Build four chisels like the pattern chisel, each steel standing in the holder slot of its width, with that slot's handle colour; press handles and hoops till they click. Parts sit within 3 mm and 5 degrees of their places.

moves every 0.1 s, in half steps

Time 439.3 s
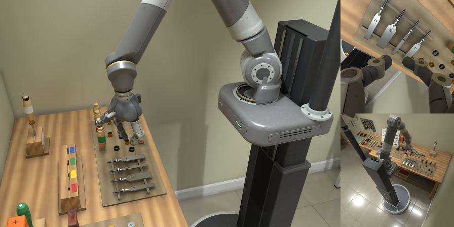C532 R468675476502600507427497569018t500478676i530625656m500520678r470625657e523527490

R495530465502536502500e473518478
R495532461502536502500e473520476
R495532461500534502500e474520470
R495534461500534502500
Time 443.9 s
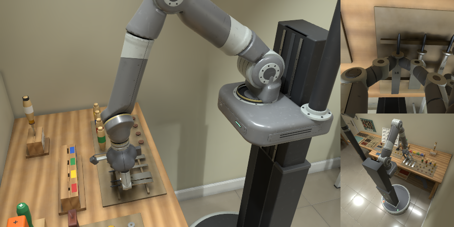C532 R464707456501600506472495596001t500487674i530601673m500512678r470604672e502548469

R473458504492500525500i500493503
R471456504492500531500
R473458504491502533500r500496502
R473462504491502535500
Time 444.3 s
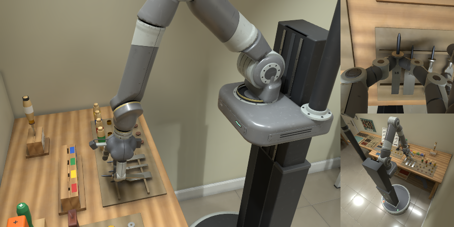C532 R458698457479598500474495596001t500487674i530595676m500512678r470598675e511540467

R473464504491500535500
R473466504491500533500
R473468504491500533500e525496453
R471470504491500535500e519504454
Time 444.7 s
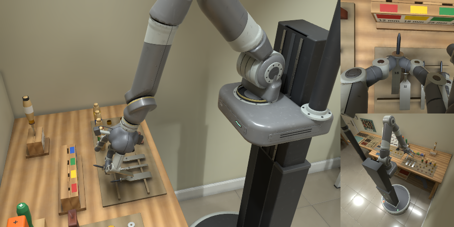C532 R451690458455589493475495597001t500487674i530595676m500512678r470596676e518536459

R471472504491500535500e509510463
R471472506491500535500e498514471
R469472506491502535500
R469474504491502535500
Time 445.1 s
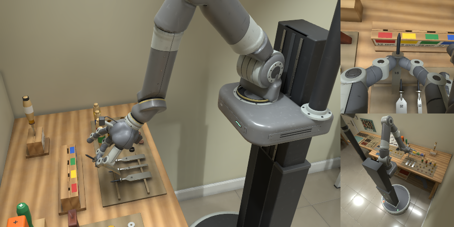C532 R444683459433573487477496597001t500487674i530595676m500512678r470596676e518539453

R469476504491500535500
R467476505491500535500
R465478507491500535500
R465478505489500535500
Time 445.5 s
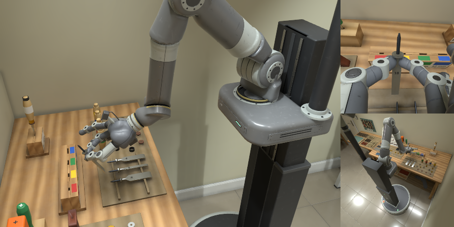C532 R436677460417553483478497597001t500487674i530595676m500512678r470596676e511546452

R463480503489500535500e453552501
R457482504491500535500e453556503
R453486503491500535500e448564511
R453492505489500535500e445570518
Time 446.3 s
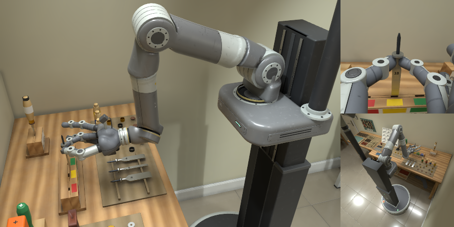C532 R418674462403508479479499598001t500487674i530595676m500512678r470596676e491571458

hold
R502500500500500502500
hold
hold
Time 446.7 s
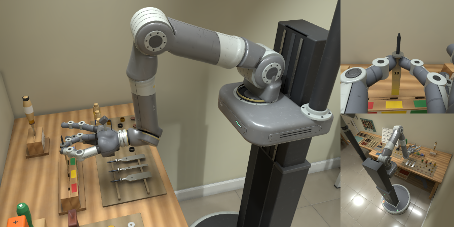C532 R418674462402506479479499598001t500487674i530595676m500512678r470596676e490573458

hold
R500498500
R500504498
R503514496500498500500
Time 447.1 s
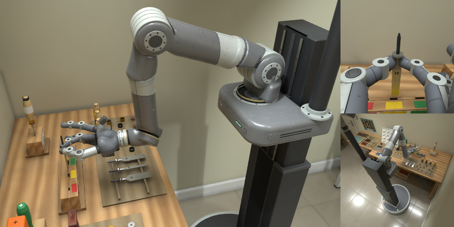C532 R417674462402506479479499598001t500487674i530595676m500512678r470596676e490573458

R504518499
R502514500
R500510500
R498510498
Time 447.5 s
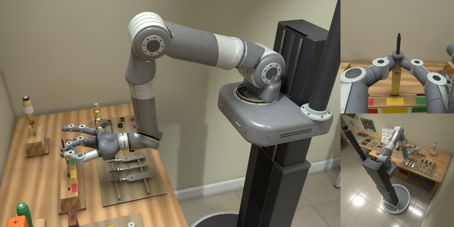C532 R418677461403506478478499598001t500487674i530595676m500512678r470596676e489576459

R496510497
R496514499
R498520500e495522495
R500526500
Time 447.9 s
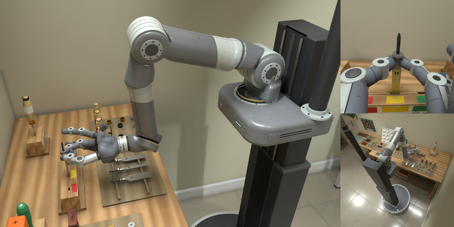C532 R417681461403506478478499598001t500487674i530595676m500512678r470596676e488580458

R502526500501500496500
R502526502504500486500
R500524500505500480500
R500520498505500479500
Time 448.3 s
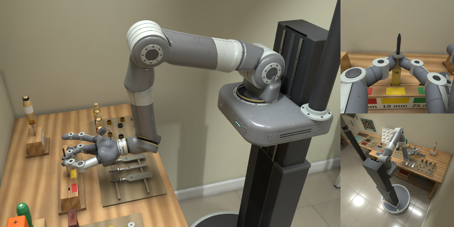C532 R417686461403513478478499598001t500487674i530595676m500512678r470596676e488580456

R500518500507500479500
R500516500505500482500t500533480m500448459r500499500
R502514500504500486500
R502510500503500490500
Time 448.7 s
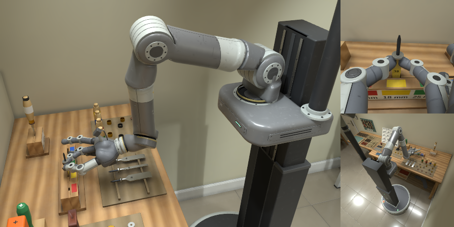C532 R417691461406527479478498597001t500487674i530595676m500511678r470595676e491577453

R500506500e506496487
hold
R500500500500502498500
hold
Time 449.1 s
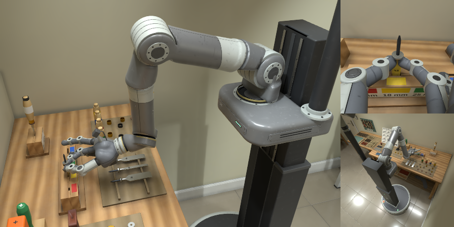C532 R417692461407529479478498597001t500487674i530595676m500511677r470595676e492576451

hold
R500500500500498500500t500518492m500470484
Rt500499500m500499500
Rt500498500m500501500
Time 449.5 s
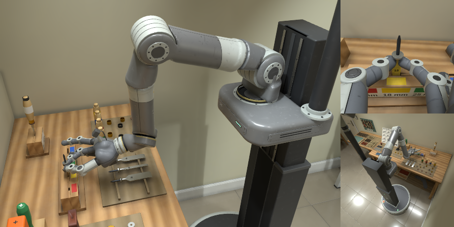C532 R417692461407530479478498597003t500486675i530595676m500512678r470595676e492576451

Rt500498500m500502500
Rt500497499m500502499
Rt500495500i500509496m500506499r500508496
Rt500493501i500519490m500506500r500517491
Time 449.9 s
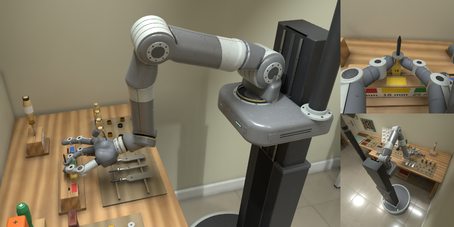C532 R417692461407530479478498597013t500481675i530600674m500517677r470599674e492576451

Rt500496501i500518490r500517490
Ri500516489r500516489
R504498501i500513490r500514489
R516492504501500496500r500511492
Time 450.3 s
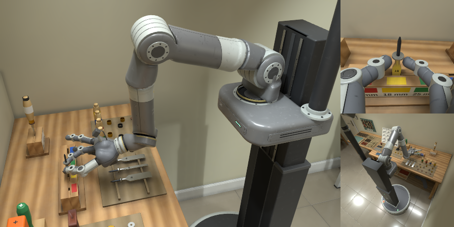C532 R418692461407530479478498597018t500478676i530620660m500520678r470620661e492576451

R527486506503500490500i500506495
R537486507506500483500r500503498
R543490508508500473500
R543494508509500467500e546430486
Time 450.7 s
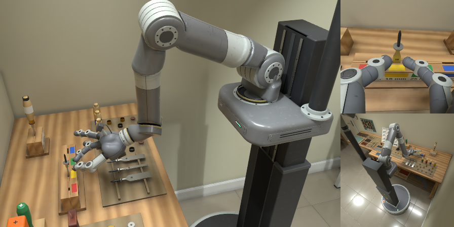C532 R426690463413545481477497597018t500478676i530624657m500520678r470624658e497566450

R543498508509500465500e548434489
R541502508509500465500r500501499e545438494
R539502508511500463500e542442502
R537504507511500463500e539446510
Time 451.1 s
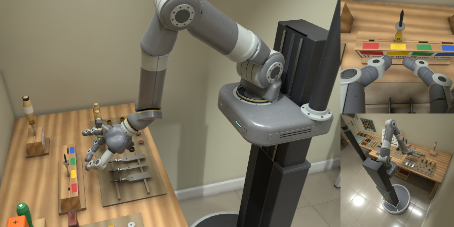C532 R436691465428568485476496597018t500478676i530624657m500520678r470623658e507552449

R536506505509500463500e532454517
R536508505509500463500
R533508507511500465500
R533510507511500465500
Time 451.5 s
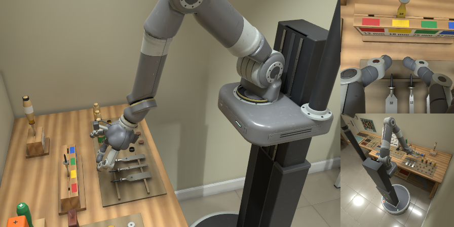C532 R443693466446583490476496597018t500478676i530624657m500520678r470623658e512543454

R532512505509500465500
R528510504508500469500
R520508505508500475500
R520510505505500477500
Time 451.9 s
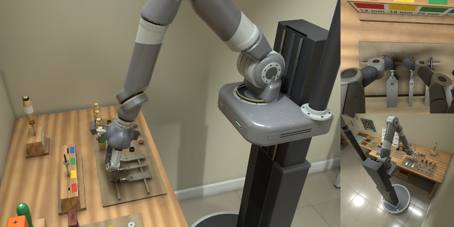C532 R451695467467594497475494597018t500478676i530624657m500520678r470623658e512539467

R521512505506500475500
R523512505506500473500
R528516504506500471500
R532520505506500469500
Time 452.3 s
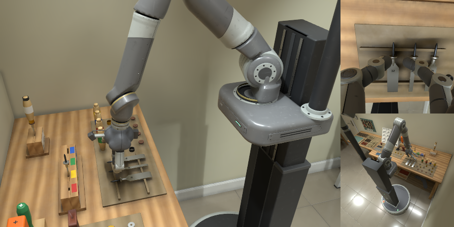C532 R457699469487599503474494596018t500478676i530624657m500520678r470623658e506541486

R532522505506500471500
R528522504506500475500
R520518503505500482500
hold
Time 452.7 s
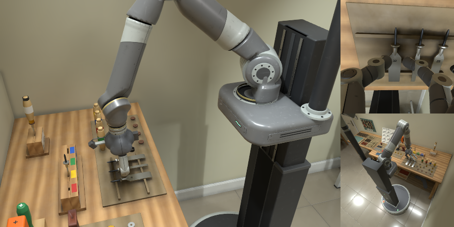C532 R462703470503600506473495596018t500478676i530624657m500520678r470623658e501547491

hold
hold
R500514498500498500500
R500528498
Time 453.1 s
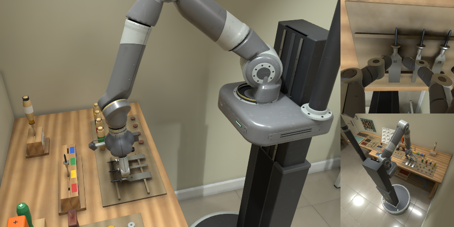C532 R462705470503600506472495596018t500478676i530624657m500520678r470623658e500548491

R500536498
R500536498
R500530500
R500524500e488518500
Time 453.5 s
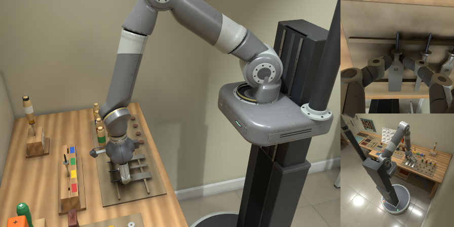C532 R462712469504600507472495596018t500478676i530624657m500520678r470623658e496553488

R500516500
R500508500
R500502500
hold
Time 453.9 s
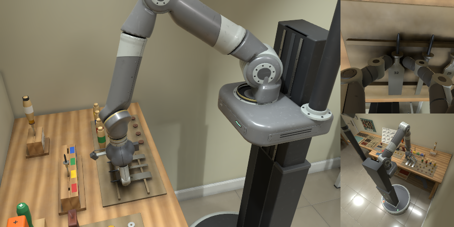C532 R462714469503600507472495596018t500478676i530624657m500520678r470623658e495555489

hold
Rt500504500m500495500
hold
Rt500504500m500495500
Rt500504500m500495500
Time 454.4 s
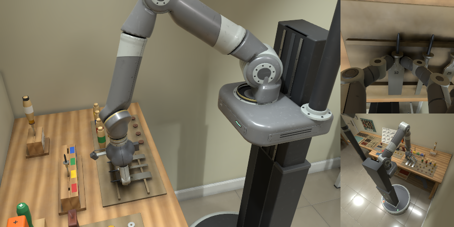C532 R462714469503600507472495596011t500481676i530624657m500516678r470623658e495555489

Rt500504500m500495500
Rt500501500m500499500
Rt500509496i500497503m500484493r500499500
Rt500517492i500493506m500473485r500495504
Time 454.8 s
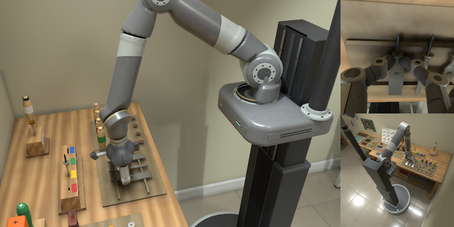C532 R462714469503600507472495596005t500483676i530624658m500513678r470622659e495555489

Rt500521490i500493506m500469483r500492506
Rt500517493i500492506m500476488r500493505
R500498500i500492506r500495503
R500494500t500516493i500492506r500499501
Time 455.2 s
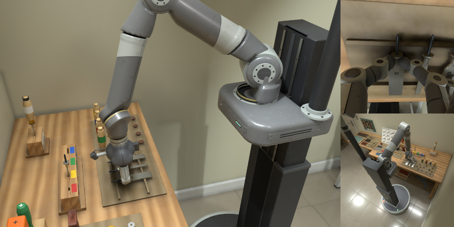C532 R462714469503600507472495596003t500485675i530615664m500511677r470609670e495555489

R500488500i500492505r500502499
R500482500i500492505r500503498
R495474503i500492505r500501499
R487466506500500502500i500492505
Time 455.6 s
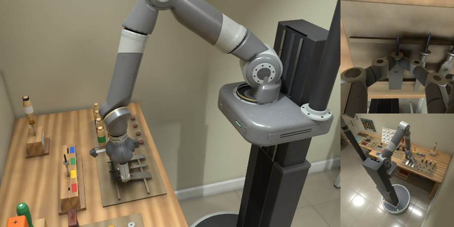C532 R462711469503600507472495596002t500485675i530606671m500511677r470608670e497553490

R478458511497500510500i500494503r500499501
R472452514493500521500t500519491i500497501m500471484r500496502
R467452518492500531500t500523488i500499500m500466480r500497502
R467456520491500533500t500526486i500497501m500461476
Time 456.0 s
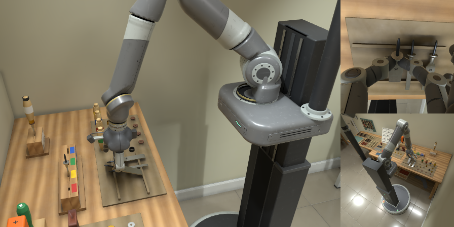C532 R456700473488599502473495596001t500486675i530599675m500511677r470605672e504543490

R467460518491500533500t500529483m500457471r500498501
R469464516492500531500t500532481i500497501m500453466r500499500
R472466514492500531500t500533480m500452464
R469468516491502533500m500456466r500498501
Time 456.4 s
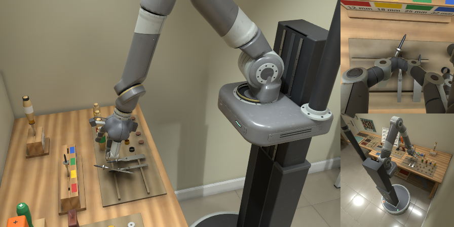C532 R448692476465594495474495596000t500492672i530595676m500505675r470603673e512537479

R465468517491502535500t500528483r500496502
R465468519491500535500t500497504i500530481m500501503r500521484
R465470521491500535500m500501503
R465472519491500535500r500519486
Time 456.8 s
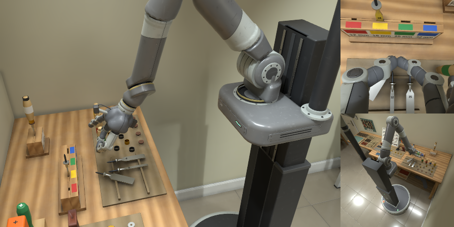C532 R440685480442581489476496597000t500488675i530618663m500508678r470617663e513537469

R465476517491500535500t500503501
R471480516492502529500t500504498i500496503m500491496r500495504
R487492508496502516500t500503499i500494505m500493497r500493506
R498498502499500506500i500494505r500492506
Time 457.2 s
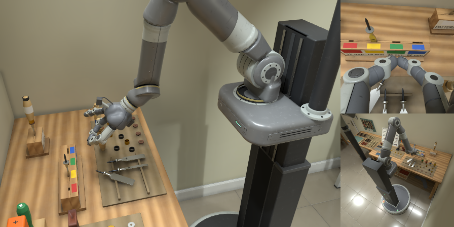C532 R434680483428567485477496597000t500489676i530620661m500508679r470620661e509541470

Ri500494505r500492506
Rr500493505
R502500500500500498500i500497502
R510504499503500492500t500498499i500502498m500500498r500502499
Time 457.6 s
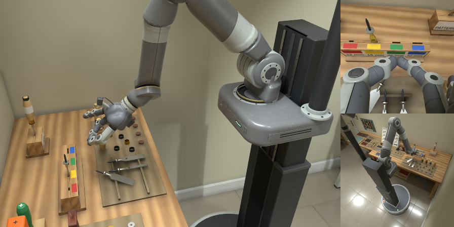C532 R434680483427567485477496597000t500489676i530614666m500508679r470612667e509541470

R520508499504498484500t500492500i500508494m500507499r500509493
R528512500507498477500t500489500i500510492m500512500r500512491
R532518501508498471500r500509492
R533520499511496467500t500495500
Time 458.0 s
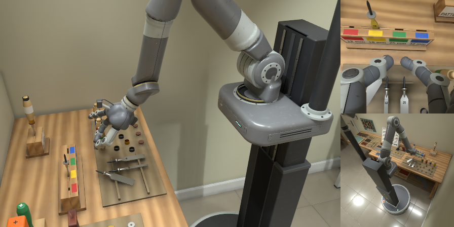C532 R440683483439578488475495597014t500480676i530623658m500518678r470624658e513537471

R530520500511496465500r500501499
R524518501510498469500i500501499r500503497
R522518501508498473500r500503497
R518516501507498477500r500505496
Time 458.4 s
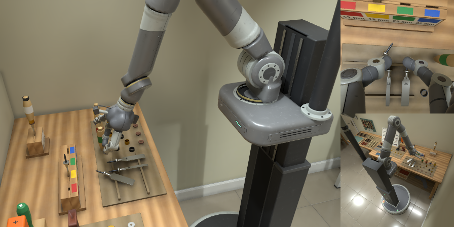C532 R446687483457590493472494596018t500478676i530624658m500520678r470621660e514534479

R514514502507498481500
R512510500504498484500
R506506501504500488500r500503497e496510586
R506508501503500490500
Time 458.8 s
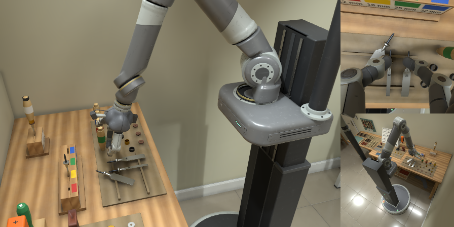C532 R449690483469595497470493595018t500478676i530623658m500520678r470623658e513536496

R508508499502498488500
R514514498505498480500r500503497
R522524501508498473500e474538557
R525532497508498469500
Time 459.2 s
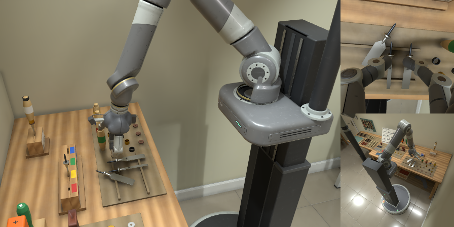C532 R453693484484599501468493595019t500478676i530623658m500520678r470622659e509541508

R525534497509498467500
R523536497508496473500
R518538499504498484500
R512528502
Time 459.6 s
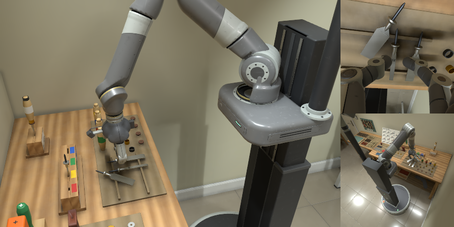C532 R458701483503600506465495594019t500478676i530623658m500520678r470622659e502550510

R504512501
hold
hold
R500502500
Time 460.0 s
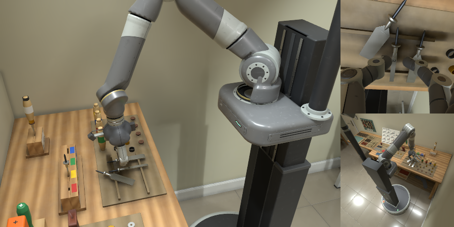C532 R458703483503600507465495594019t500478676i530623658m500520678r470622659e501551510

R500512498500506500500
R498526498500512500500
R498534498500510500500
R500536498e480526497
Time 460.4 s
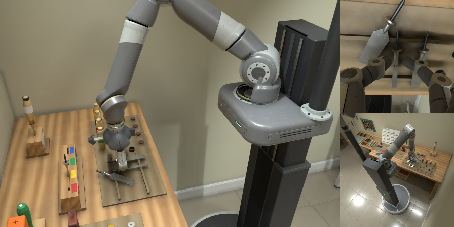C532 R458709483504600506472495596019t500478676i530623658m500520678r470622659e498555509

R500530500500502500500e484522500
R500524500e488518496
R500514500e493512495
R502508500e496506497
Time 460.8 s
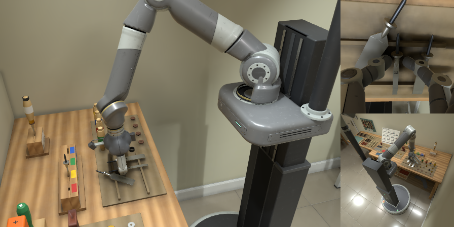C532 R458713483504600506472495596019t500478676i530623658m500520678r470622659e495559508

Re498502500
R500502500
hold
hold
Rt500504500m500495499r500503497
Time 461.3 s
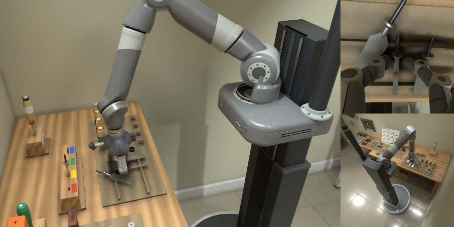C532 R458714483504600506472495596018t500478676i530623658m500520678r470622659e495559508

Rm500494499
Rt500504500m500495500
Rt500504500m500496500r500503497
Rt500504500m500496500
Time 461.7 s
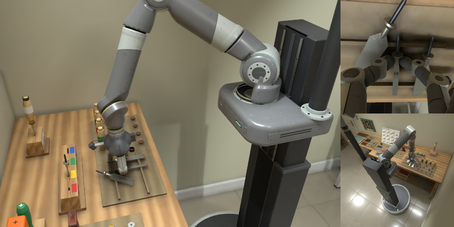C532 R458714483504600506472495596009t500482676i530623658m500515678r470621660e495559508

Rt500504500m500495500
Rt500506498i500501499m500490496r500503497
Rt500519490i500498502m500470483r500500499
Rt500531481i500494505m500453467r500497503
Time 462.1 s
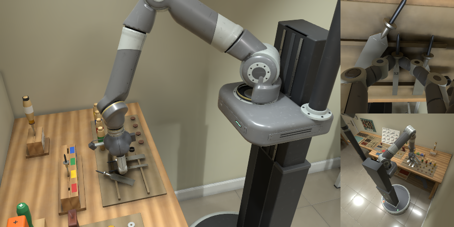C532 R458714483504600506472495596003t500485675i530622660m500512677r470618663e495559508

Rt500535478i500491507m500450462r500494504
Rt500534479i500491507r500494504
Rt500533480i500494504r500493505e501492480
Ri500498502r500492505e499488462
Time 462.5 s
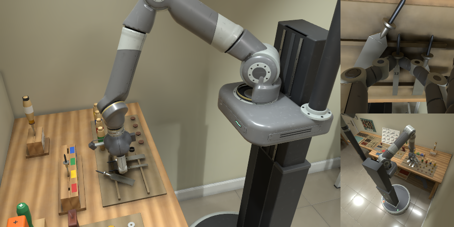C532 R458714483504600506472495596001t500487674i530609670m500512677r470612667e495559507

Rm500449462r500492505e500486458
Ri500501499r500493504e500488460
Ri500499501r500493504e500490460
Ri500496502r500494503e502492460
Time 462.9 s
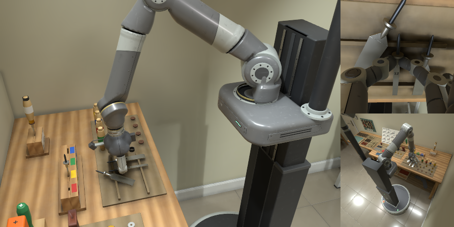C532 R458714483504600506472495596001t500487674i530608670m500512677r470601673e495556498

Re501494462
Ri500498501r500496501e501494464
R500496500i500496502r500496501
R500492500
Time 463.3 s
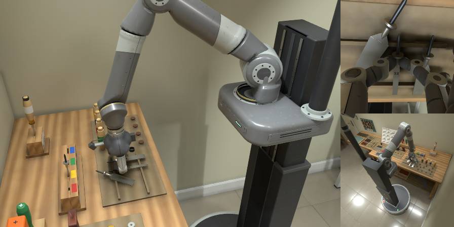C532 R458714483504600506472495596001t500487674i530604672m500512677r470596675e495555491

R502486500
R502480500i500496502r500499501
R497472495500500502500
R490466488499500504500
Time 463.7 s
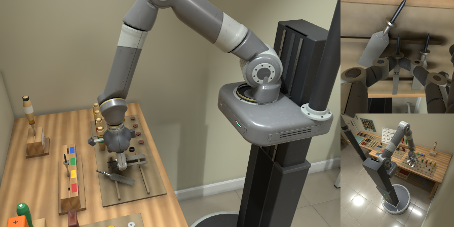C532 R458708482502600506472495596001t500487674i530599675m500512677r470595676e497552491

R482460481496500514500
R481456477493500523500i500498501
R481456477492500531500
R481458477491500533500
